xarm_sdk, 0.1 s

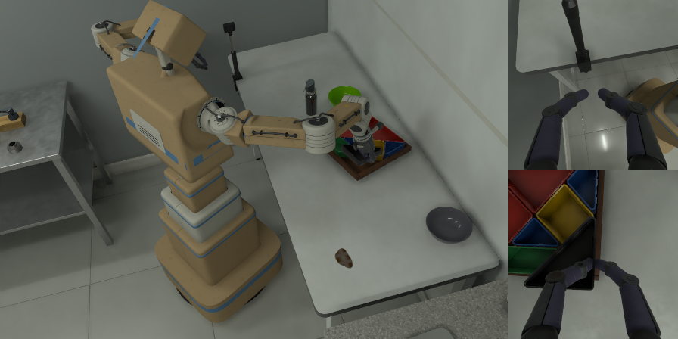R 441 -522 87, 28 0 -96, -21 -98 -6, 0, tips 0 -6 145, 0 7 146. L 405 395 119, 48 -38 -79, -62 -79 0, 14, tips 0 15 147, 0 -15 147. Base. Camera -535 -1168 1290, 40 56 -73, 73 -67 -11
right.set_servo_cartesian([440.6, -521.9, 86.6, -176.6, -16.1, -13.0])
right.set_gripper_position(0)
right.move_thumb(0.0, -5.6, 145.3)
right.move_index(0.0, 7.2, 145.8)
left.set_servo_cartesian([405.2, 394.9, 119.3, 179.9, -38.1, -38.2])
left.set_gripper_position(92)
left.move_thumb(0.0, 15.2, 146.5)
left.move_index(0.0, -14.9, 146.9)
base.move(0.0, 0.0, 0.0)

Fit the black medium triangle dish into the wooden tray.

right.set_servo_cartesian([441.8, -520.1, 79.1, -178.3, -15.3, -12.6])
right.move_thumb(0.0, 18.7, 129.8)
right.move_index(0.0, -28.8, 120.8)
left.set_servo_cartesian([405.2, 394.8, 119.3, 179.9, -38.0, -38.2])
left.move_thumb(0.0, 15.9, 146.8)
left.move_index(0.0, -15.5, 147.0)
